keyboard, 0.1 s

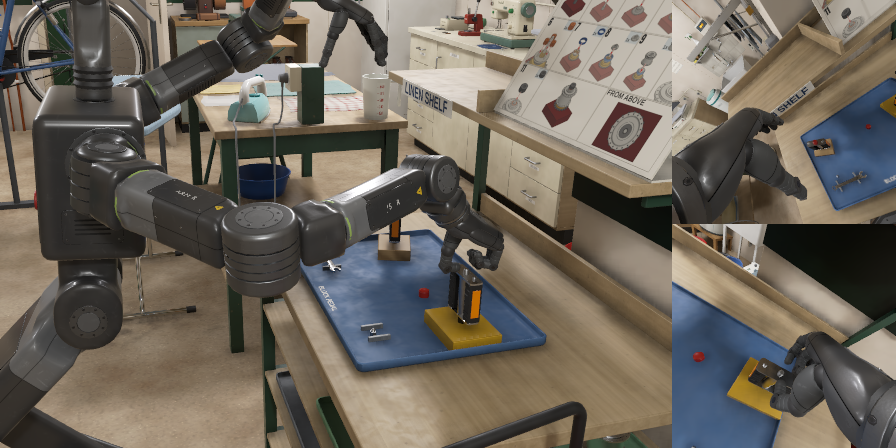R 225 514 1115, -5 99 16, 95 0 30, 16, tips 18 25 107, 18 68 108, 6 44 74, -10 41 65, -22 39 59. L 35 213 1437, 0 100 0, -96 0 -27, 96, tips 15 12 123, 21 -106 124, 4 -106 125, -13 -107 122, -28 -104 102. Base. Camera 638, 0 36 93, 100 -1 0

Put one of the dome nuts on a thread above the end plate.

R> a8 r7
